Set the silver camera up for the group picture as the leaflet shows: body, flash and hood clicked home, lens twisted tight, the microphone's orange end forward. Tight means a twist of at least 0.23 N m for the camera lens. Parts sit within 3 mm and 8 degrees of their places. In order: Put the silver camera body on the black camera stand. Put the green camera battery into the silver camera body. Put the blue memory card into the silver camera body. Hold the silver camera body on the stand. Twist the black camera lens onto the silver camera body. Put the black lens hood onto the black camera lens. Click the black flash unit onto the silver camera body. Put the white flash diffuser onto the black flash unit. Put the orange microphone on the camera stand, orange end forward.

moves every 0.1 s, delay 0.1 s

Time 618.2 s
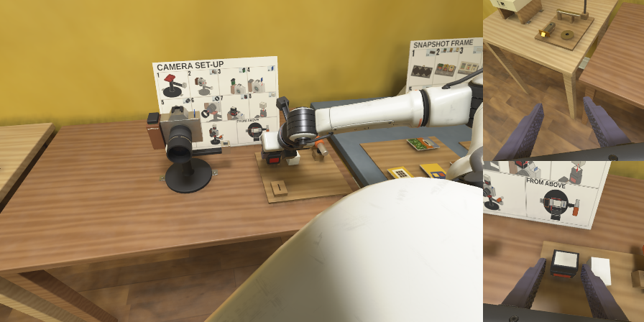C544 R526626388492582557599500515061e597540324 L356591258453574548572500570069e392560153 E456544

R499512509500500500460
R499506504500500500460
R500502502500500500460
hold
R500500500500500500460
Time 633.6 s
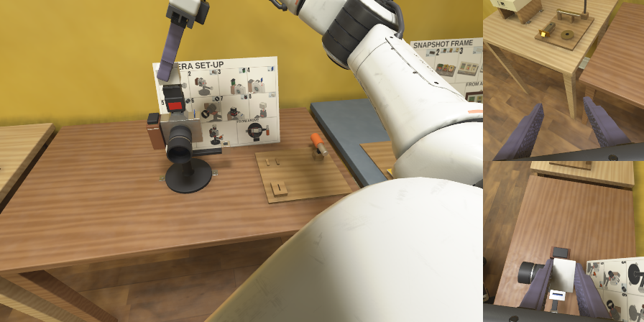C544 R456554376455589493485500599035e544523342 L356591258453574548572500570069e392560153 E456544

R500506500
R501510500
R500514500
R500514500
R500511500
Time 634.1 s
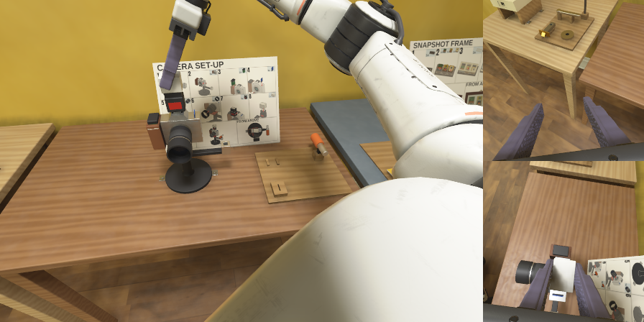C544 R456559376455589493485500599035e545526343 L356591258453574548572500570069e392560153 E456544

R500506500
hold
hold
R500501500500500500511
R500500500
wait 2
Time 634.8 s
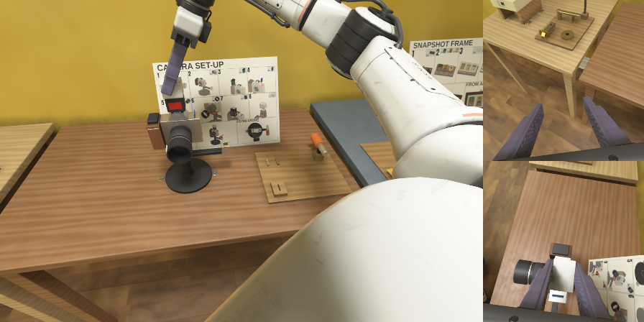C544 R456562376455589493485500599035e546527343 L356591258453574548572500570069e392560153 E456544

hold
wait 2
R506488501
R512477502500501500500
R517475502499506498500
R521481502498511494500
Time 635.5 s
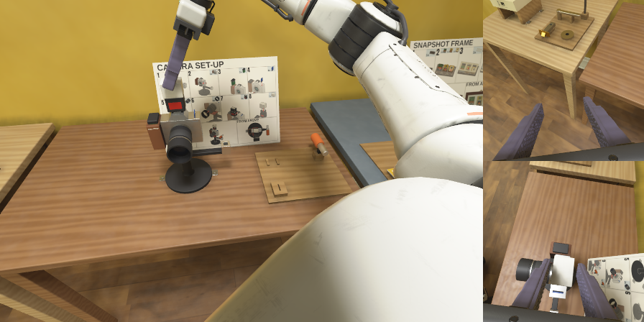C544 R458557376455589493486500599046e547525343 L356591258453574548572500570069e392560153 E456544

R526491503497514492500
R530501504496515492500
R536510505497516492500
R540518506497517492500
R543523507497517492500
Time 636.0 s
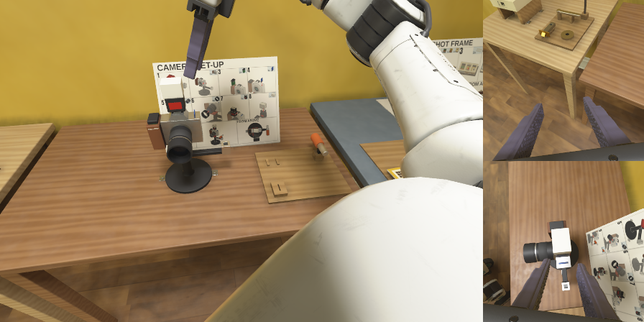C544 R474554378466594499513505599046e554522342 L356591258453574548572500570069e392560153 E456544

R545527508498516492500
R546529509498515492500
R546530509498515492500
R546531509498515492500
R546531511499515492500
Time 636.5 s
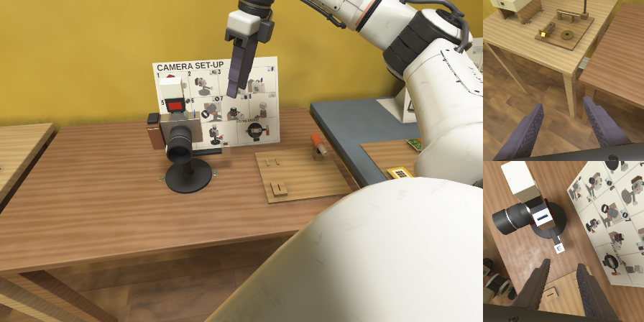C544 R499569382481598504544505590046e570528340 L356591258453574548572500570069e392560153 E456544

R545531511500515492500
R545530511500515492500
R545529512500516491500
R545528513500516491500
R542526513501516491500
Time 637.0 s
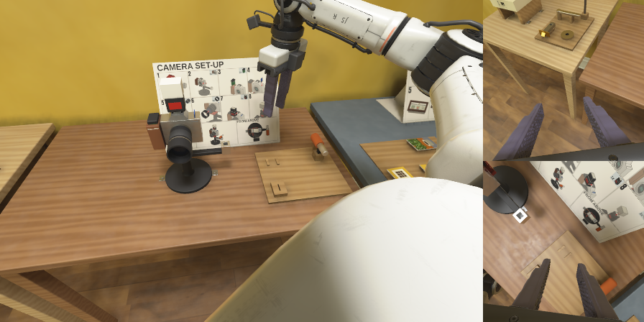C544 R525586389498600506569497573046e581533335 L356591258453574548572500570069e392560153 E456544

R540525512502516491500
R536523511502516491500
R533521510502516491500
R530519510502516490500e496500502 Le500501500
R527518509503516490500
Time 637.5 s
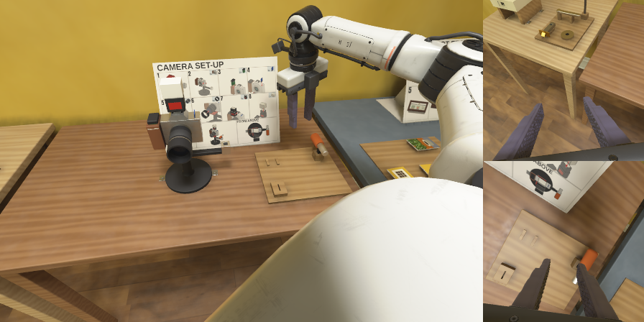C544 R546599395517598506586482548046e584536334 L356591258453574548572500570069e392560153 E456544

R522517508504515490500
R520518505504515490500
R515516504504513492500
R510514502503510493500
R505508501502506496500
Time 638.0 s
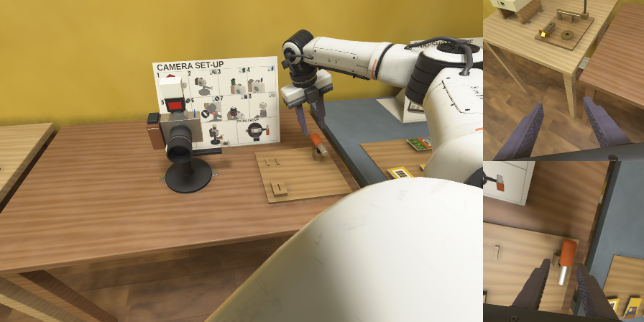C544 R558609399536593504591464520046e579537336 L356591258453574548572500570069e392560153 E456544

R502503500
hold
hold
R504510501499500500500
R510520502
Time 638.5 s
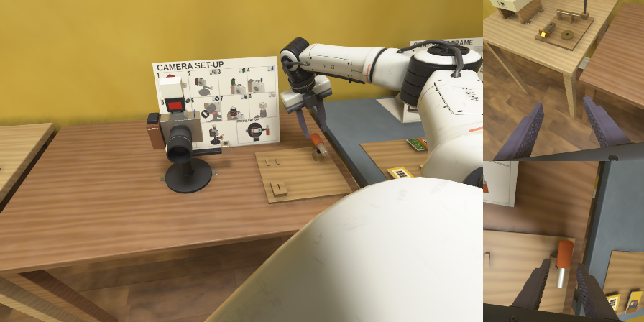C544 R560611399540592504591460514046e577538337 L356591258453574548572500570069e392560153 E456544

R511524501499500500500
R510522500
R507517500
R505511500
R502506501
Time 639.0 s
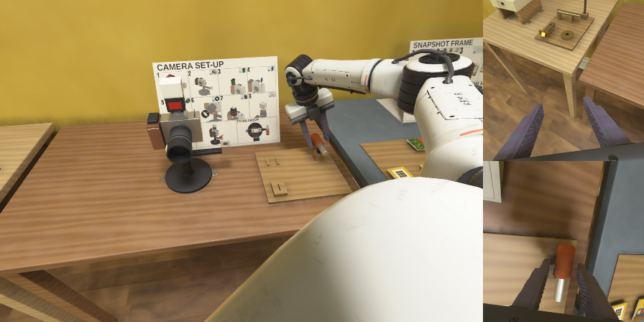C544 R565622400540592502591460515046e577541337 L356591258453574548572500570069e392560153 E456544

R501502500500500500494
R500501500
hold
hold
R500500500500500500494
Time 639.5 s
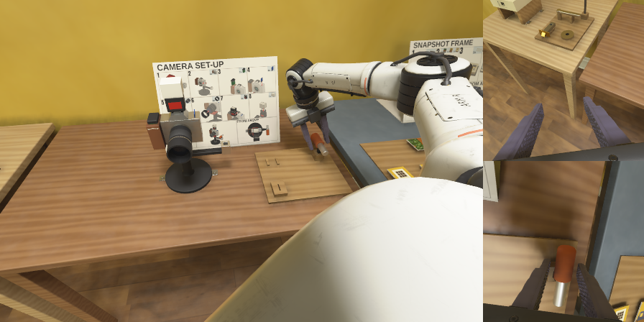C544 R566624400540592502591460515040e577541337 L356591258453574548572500570069e392560153 E456544

hold
R500500500500500500494
hold
R500500500500500500494
hold
R500500500500500500494
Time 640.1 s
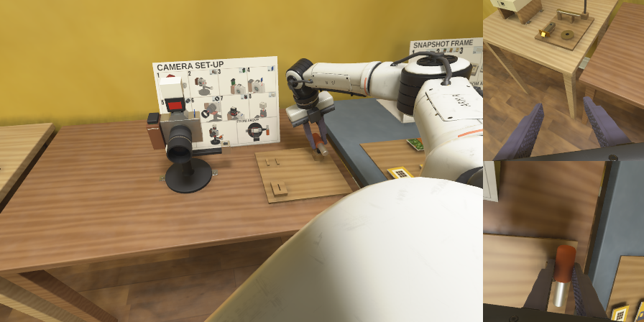C544 R566624400540592502591460515029e577541337 L356591258453574548572500570069e392560153 E456544

R500499500
R501489500
R501479501
R500477501498496501500
R499480501496491502500
R496484500495487504500
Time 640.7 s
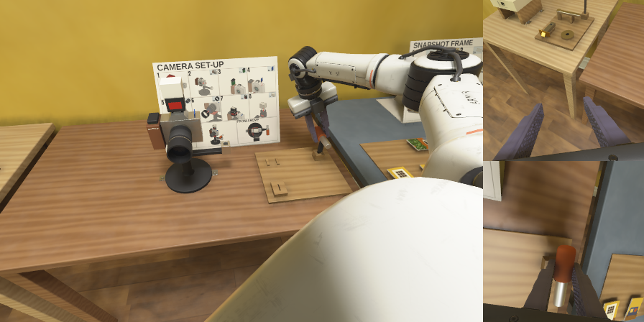C544 R566616400539592502590462520029e579539336 L356591258453574548572500570069e392560153 E456544

R494487499494485504500
R492489500494484504500
R490491500494483504500
R488492499494483504500
R487492498495484504500
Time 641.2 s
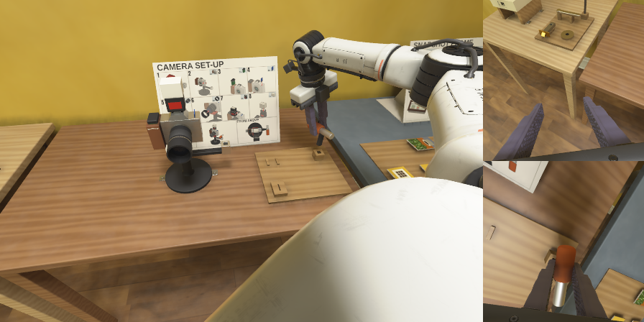C544 R562609400531595502582473550029e581537335 L356591258453574548572500570069e392560153 E456544

R485492498495484504500
R483492498495483505500
R481493498496483505500
R480494498496483504500
R479494497496483504500
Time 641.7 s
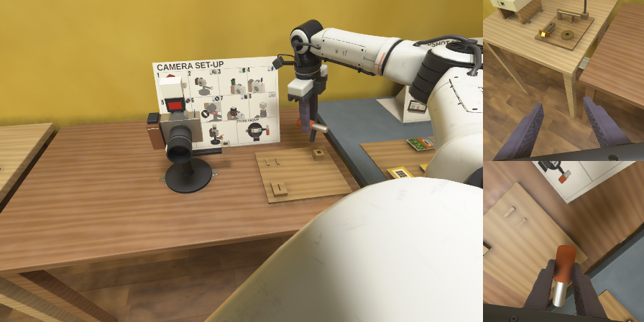C544 R552605399522598502563484576029e581536335 L356591258453574548572500570069e392560153 E456544

R478493497496483504500
R477493496497483505500e495495502 Le500500499
R477494496497483505500
R476494495497483505500
R476494495497483504500
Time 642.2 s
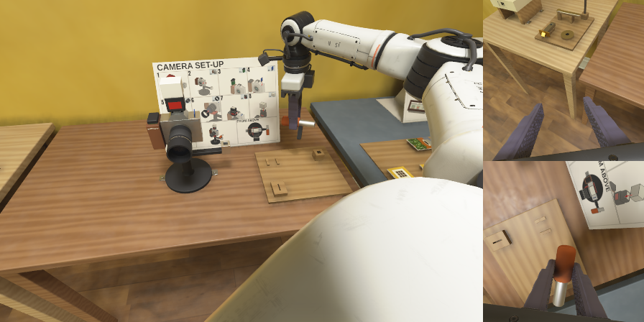C544 R540602397513599501535494594029e578535337 L356591258453574548572500570069e392560153 E456544

R476493495498483504500
R475493495498483505500
R475493494498483505500
R476493493499483505500
R476493493499483505500
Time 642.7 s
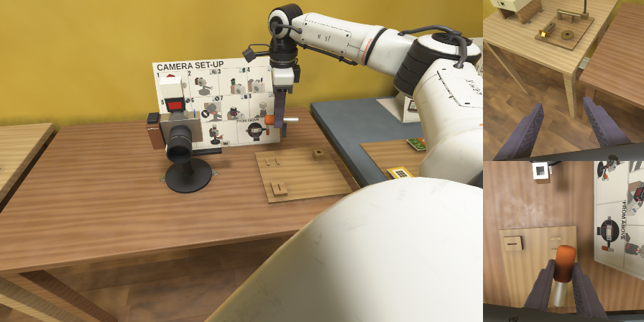C544 R526598393504600500502500600029e575534338 L356591258453574548572500570069e392560153 E456544

R476493493499483505500
R476493493500483504500
R477492493500482505500
R478492492500482505500
R479493492500483505500
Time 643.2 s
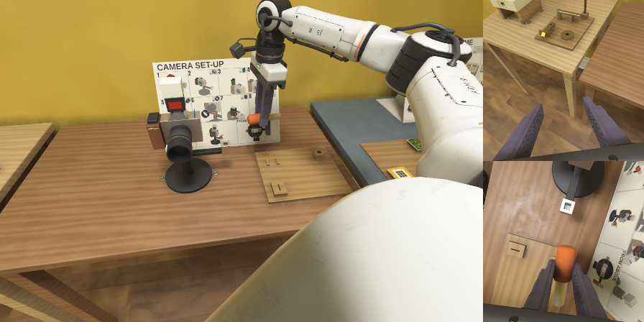C544 R513594390495600499468499595029e572534339 L356591258453574548572500570069e392560153 E456544

R480493492501483505500
R481493492501483505500
R482493492501483505500
R482493492502483505500
R483494492502483505500
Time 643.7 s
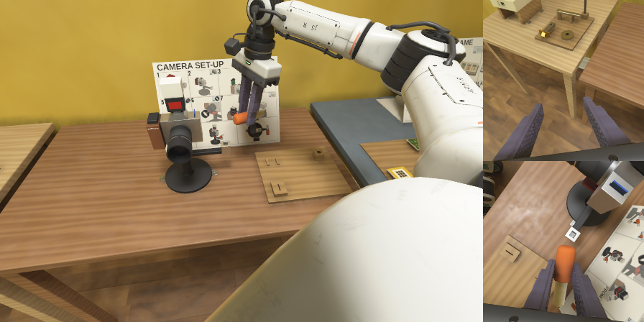C544 R502590385486599498439493579029e570533340 L356591258453574548572500570069e392560153 E456544

R485494492502483505500
R486495493503483505500e500497500
R487495493503483505500
R489496493503483505500
R490498493503483505500
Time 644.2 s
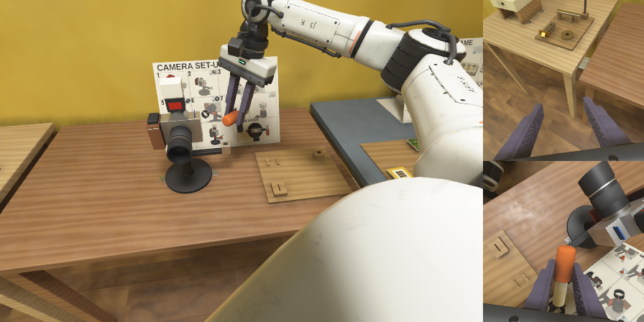C544 R494587381477597497418482554029e570533340 L356591258453574548572500570069e392560153 E456544

R491499494504484505500
R493499495504484505500
R494500495504483505500
R494503495504483505500
R495505496505484505500
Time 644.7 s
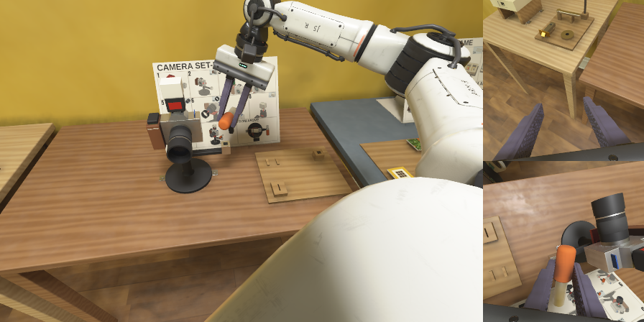C544 R489587378469595495407471523029e572534339 L356591258453574548572500570069e392560153 E456544

R497505496505484506500
R498507497505484506500
R498510498506485505500
R499513498505488503500
R500514498503493502500
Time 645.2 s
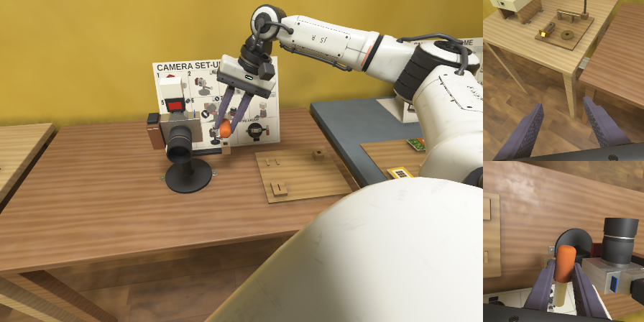C544 R488592376461592495408461491029e576537338 L356591258453574548572500570069e392560153 E456544

R500509499501497501500
hold
R500500500
R500500500500500500500
hold
R500503500
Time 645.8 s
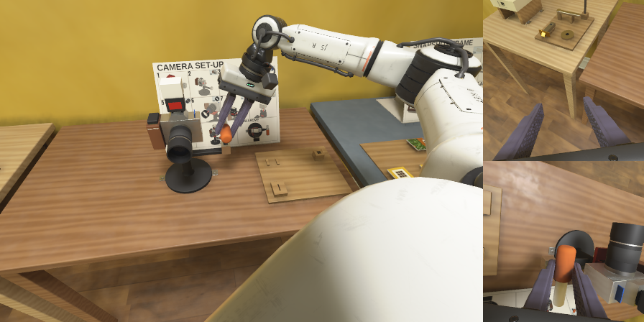C544 R488595376460592494409460486029e577538337 L356591258453574548572500570069e392560153 E456544

R500505499501500500500
R500506499
R500506500
R500508501
R500511500
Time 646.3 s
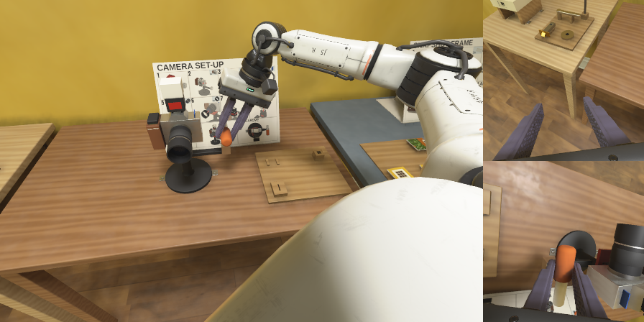C544 R488598375460592495409460486029e577539337 L356591258453574548572500570069e392560153 E456544

R500512500
R500511500
R500506500
hold
hold
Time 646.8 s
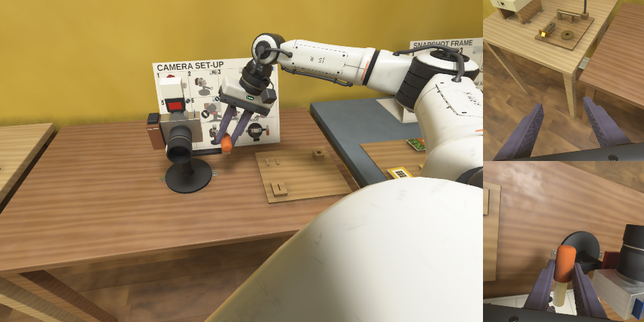C544 R488602375460592495410460486029e577540337 L356591258453574548572500570069e392560153 E456544

R500501500500500500511
hold
hold
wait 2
R500499500
R500499500
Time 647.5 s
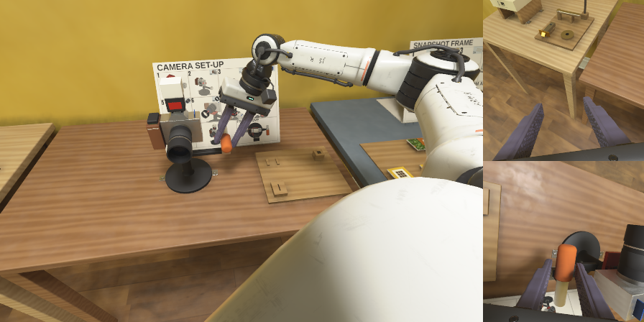C544 R488603375460592495409460486040e577540337 L356591258453574548572500570069e392560153 E456544

hold
hold
R505489501
R510476501500500500530
R515465501
R518459502
